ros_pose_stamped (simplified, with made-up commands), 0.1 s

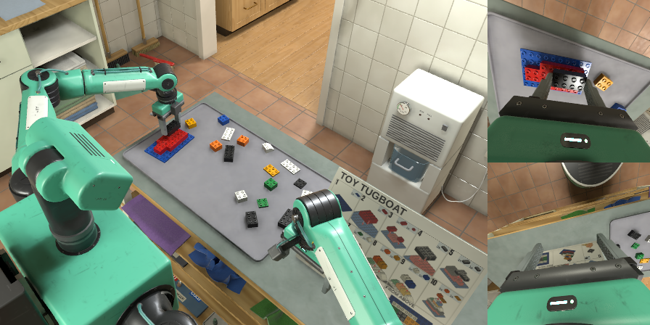R 405 -276 255, 0 0 -100, 0 100 0, 110. L 601 491 63, 0 -1 -100, 98 20 -1, 63. Base. Camera -74 -566 1158, 49 50 -72, 72 -69 1
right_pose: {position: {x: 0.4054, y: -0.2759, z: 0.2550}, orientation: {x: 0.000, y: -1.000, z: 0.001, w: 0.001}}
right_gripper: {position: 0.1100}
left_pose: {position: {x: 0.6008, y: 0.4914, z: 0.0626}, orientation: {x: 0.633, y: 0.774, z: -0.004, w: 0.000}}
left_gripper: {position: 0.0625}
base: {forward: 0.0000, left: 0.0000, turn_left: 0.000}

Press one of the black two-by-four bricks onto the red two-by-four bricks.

right_pose: {position: {x: 0.4052, y: -0.2763, z: 0.2549}, orientation: {x: 0.000, y: -1.000, z: 0.000, w: 0.001}}
left_pose: {position: {x: 0.6018, y: 0.4940, z: 0.0584}, orientation: {x: 0.637, y: 0.770, z: -0.002, w: 0.000}}
left_gripper: {position: 0.0505}
base: {forward: -0.0002, left: 0.0000, turn_left: 0.000}
